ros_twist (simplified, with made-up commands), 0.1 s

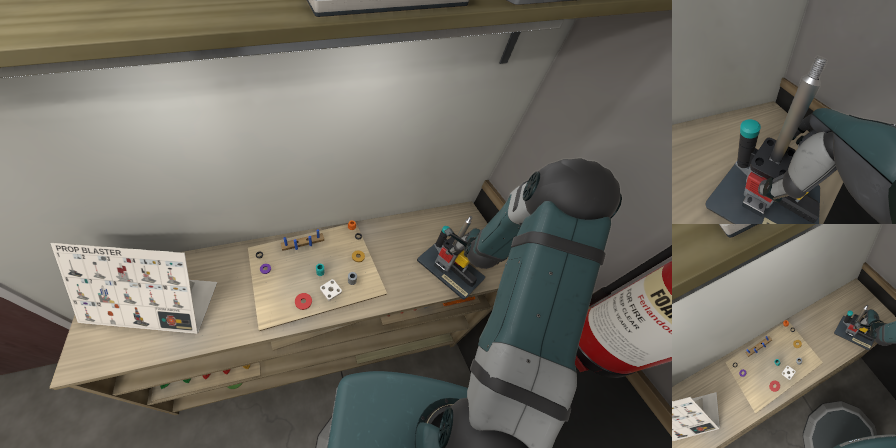R 624 -101 136, 27 28 -92, 77 -64 3, 43, tips 16 8 124, 16 87 125, 6 44 66. Base. Head 11 51. Camera 15 187 927, 61 12 -78, 19 -98 0

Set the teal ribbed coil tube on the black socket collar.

twist: {linear: {x: 0.000, y: 0.000, z: 0.000}, angular: {x: 0.00, y: 0.00, z: 0.00}}
gripper: {position: 0.044}
thumb: {thumb_x: 0.000, thumb_y: 0.000, thumb_z: 0.000}
index: {index_x: 0.010, index_y: -0.010, index_z: 0.000}
middle: {middle_x: 0.000, middle_y: 0.000, middle_z: 0.031}
cmd_vel: {linear: {x: 0.000, y: 0.000}, angular: {z: 0.00}}
head: {pan: 0.00, tilt: 0.00}
